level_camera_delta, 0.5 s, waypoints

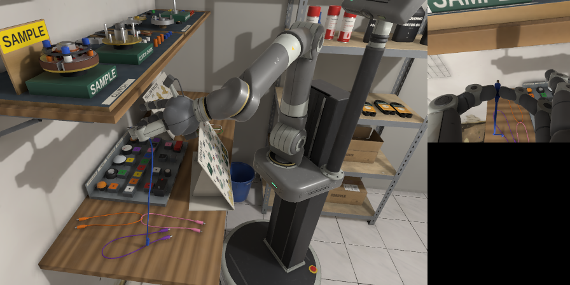R -196 358 596, -93 36 11, 17 13 98, 4, tips 0 -17 159, 30 94 177, 0 10 161, -30 94 177. Base. Camera 1714, 1 56 83, 100 -2 0

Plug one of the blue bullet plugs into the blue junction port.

R500500500500500500496t500510494i500499500m500484489r500499500 B500500500
